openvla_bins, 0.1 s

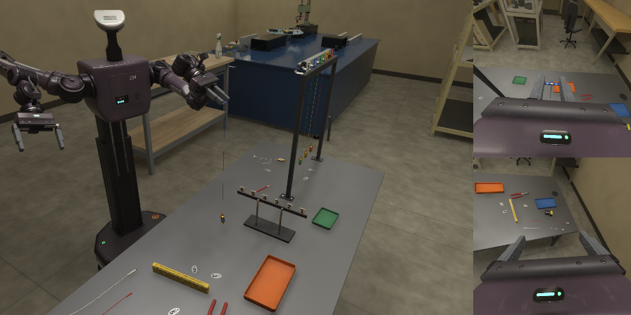R -646 -36 1085, 41 87 -28, -66 7 -75, 110. L -49 -209 1181, 74 65 -19, -54 39 -75, 29. Base. Camera 979, 3 -87 -48

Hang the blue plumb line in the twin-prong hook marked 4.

128 128 128 128 128 128 255 130 118 142 128 128 128 44 128 128 128
